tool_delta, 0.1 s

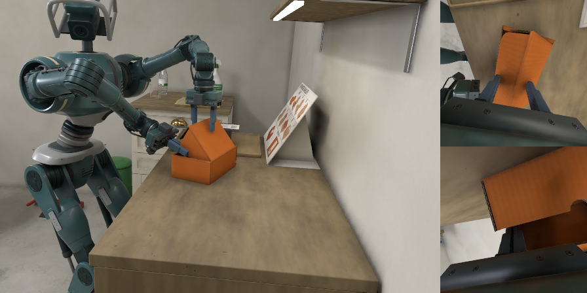R -88 360 1158, 84 34 -43, 47 -6 88, 4. L -39 296 1244, 3 100 -1, 92 -3 -40, 55. Base. Camera 449, 2 28 96, 100 -5 0

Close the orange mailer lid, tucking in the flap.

R505497501500501500511 L500501504499500499490 B500500500
